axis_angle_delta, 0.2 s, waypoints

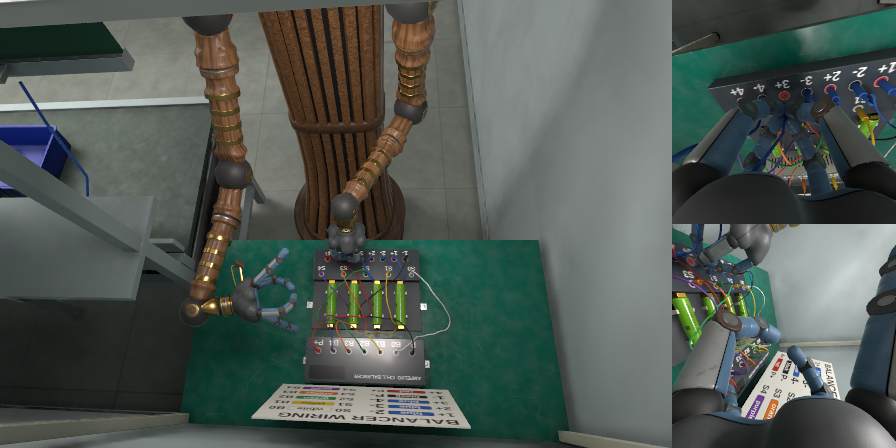R 652 -75 303, -27 94 -21, 77 34 53, 21, tips 0 -20 163, 145 0 159, 0 21 163, -146 0 158. L 462 57 90, 18 -3 -98, -57 81 -13, 6, tips 0 13 178, 12 1 177, -1 -13 178, -14 0 177. Base. Camera 931 175 1466, -39 -11 -92, -4 99 -10

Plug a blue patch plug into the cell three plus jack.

right position: 0.0 0.0 0.0; gripper: 2.2; thumb: 0.0 -0.1 0.0; index: 0.2 0.0 -0.1; middle: 0.0 0.0 0.0; ring: 0.0 0.0 0.0
left position: 0.0 0.0 -0.4; rotation: -0.45 -0.89 0.05 0.1; gripper: 0.0; thumb: 0.0 -1.0 -0.6; index: -1.5 -0.1 -0.9; middle: 0.1 1.6 -0.9; ring: 1.3 0.0 -0.8
base: 0.0 0.0 0.0
